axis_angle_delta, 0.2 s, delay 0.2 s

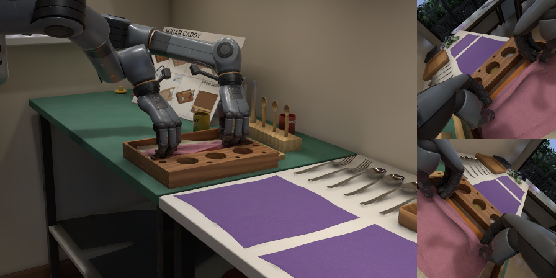R 534 46 846, -8 12 -99, 70 -70 -14, 6, tips 17 36 124, 24 58 124, 6 58 125, -14 58 121. L 680 142 850, -11 13 -99, -39 91 16, 12, tips 17 -32 123, 25 -61 125, 6 -61 124, -14 -61 121. Base. Camera 704 -1253 1264, -5 96 -29, 100 5 2

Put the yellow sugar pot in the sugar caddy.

right position: -0.3 0.4 3.1; rotation: -0.66 -0.71 0.22 3.6; gripper: 2.1; thumb: 0.0 -0.8 0.0; index: 0.1 0.7 0.0; middle: 0.0 0.7 0.0; ring: -0.1 0.7 0.0
left position: -0.5 0.7 3.1; rotation: -0.88 -0.41 0.24 3.5; gripper: 2.4; thumb: 0.0 0.5 0.0; index: 0.1 -0.6 0.0; middle: 0.0 -0.6 0.0; ring: 0.0 -0.6 0.0
base: 0.0 0.0 0.0
